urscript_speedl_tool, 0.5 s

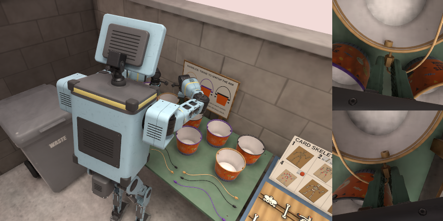R 170 955 1242, 2 100 0, 33 -1 94, 12. L -38 955 1314, 0 100 -1, -33 -1 -94, 12. Base. Camera 1081, 3 64 77, 100 -5 0

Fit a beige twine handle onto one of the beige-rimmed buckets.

speedl(in_tool([0.007, 0.008, 0.000, 0.02, 0.01, 0.00]), a=5) # right
rq_move(254) # right
speedl(in_tool([0.003, -0.010, -0.002, -0.01, -0.01, 0.00]), a=5) # left
rq_move(254) # left
set_base([0.000, 0.000, 0.000])
